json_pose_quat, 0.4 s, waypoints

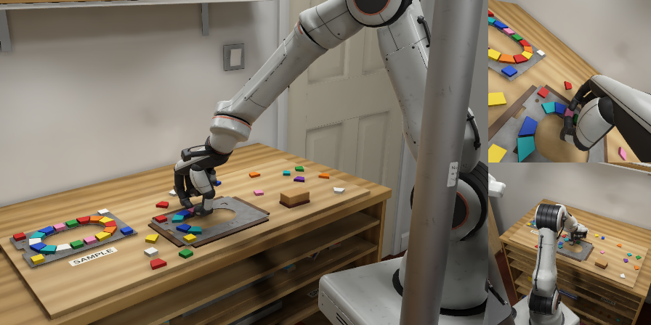R 575 314 15, 0 0 -100, 95 31 0, 6, tips 25 48 154, 25 86 156, 9 64 89, -14 60 80, -31 60 72. Base. Camera -536 608 550, 88 -34 -33, -36 -93 -1
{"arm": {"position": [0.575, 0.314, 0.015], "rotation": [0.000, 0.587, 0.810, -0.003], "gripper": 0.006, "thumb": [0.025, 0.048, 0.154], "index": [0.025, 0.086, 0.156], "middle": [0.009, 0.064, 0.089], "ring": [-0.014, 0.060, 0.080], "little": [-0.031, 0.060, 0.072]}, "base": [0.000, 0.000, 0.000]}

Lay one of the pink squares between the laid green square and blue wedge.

{"arm": {"gripper": 0.010, "thumb": [0.025, 0.044, 0.155], "index": [0.025, 0.088, 0.156], "ring": [-0.014, 0.060, 0.079]}}
